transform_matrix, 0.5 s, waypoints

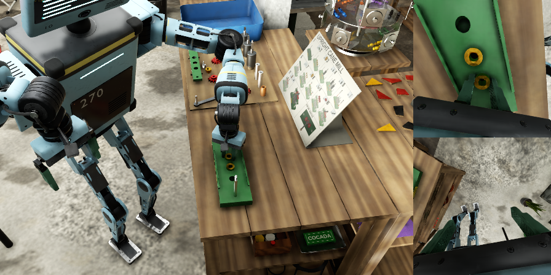R 407 -303 390, 0 0 -100, 0 -100 0, 110. L 489 199 42, 0 0 -100, -97 -24 0, 29. Base. Camera 999 -503 1012, -47 53 -71, 78 63 -4
right matrix: 1.000 0.000 0.000 0.407 0.000 -1.000 0.001 -0.303 0.000 -0.001 -1.000 0.390; gripper: 0.110
left matrix: 0.235 -0.972 0.003 0.489 -0.972 -0.235 0.004 0.199 -0.004 -0.004 -1.000 0.042; gripper: 0.029
base: 0.000 0.000 0.000

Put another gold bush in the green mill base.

right matrix: 1.000 0.000 0.000 0.408 0.000 -1.000 0.000 -0.303 0.000 0.000 -1.000 0.390
left matrix: 0.235 -0.972 0.001 0.489 -0.972 -0.235 0.003 0.199 -0.003 -0.002 -1.000 0.041; gripper: 0.044
